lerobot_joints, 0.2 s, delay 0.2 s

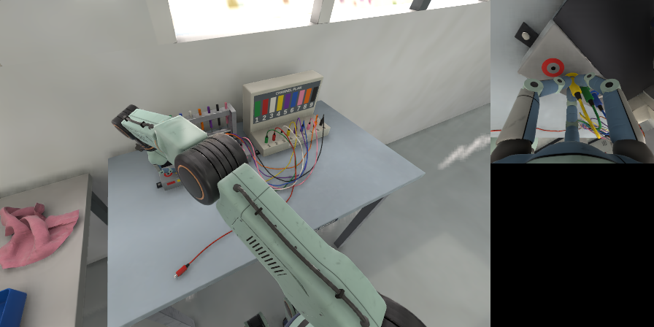R joints -24 54 43 -20 77 102, 621 203 63, 8 -27 -96, 28 -92 28, 8, tips 0 -10 143, 11 6 144, -13 7 145. Torso joints 233. Base. Camera 45 176 631, 62 -29 -73, -42 -91 0
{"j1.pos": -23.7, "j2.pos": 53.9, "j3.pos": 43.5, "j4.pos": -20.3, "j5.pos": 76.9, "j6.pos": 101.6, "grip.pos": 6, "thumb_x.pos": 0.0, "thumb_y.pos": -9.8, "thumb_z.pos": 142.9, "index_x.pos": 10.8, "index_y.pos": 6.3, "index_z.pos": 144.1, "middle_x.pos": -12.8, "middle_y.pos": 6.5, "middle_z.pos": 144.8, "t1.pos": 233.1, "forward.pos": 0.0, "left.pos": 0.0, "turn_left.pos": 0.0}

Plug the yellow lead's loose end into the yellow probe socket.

{"j1.pos": -23.5, "j2.pos": 53.7, "j3.pos": 43.5, "j4.pos": -20.0, "j5.pos": 77.2, "j6.pos": 101.2, "grip.pos": 0, "thumb_x.pos": 0.0, "thumb_y.pos": -11.1, "thumb_z.pos": 143.2, "index_x.pos": 12.0, "index_y.pos": 7.2, "index_z.pos": 144.2, "middle_x.pos": -13.9, "middle_y.pos": 7.4, "middle_z.pos": 144.9, "t1.pos": 232.9, "forward.pos": 0.0, "left.pos": 0.0, "turn_left.pos": 0.0}
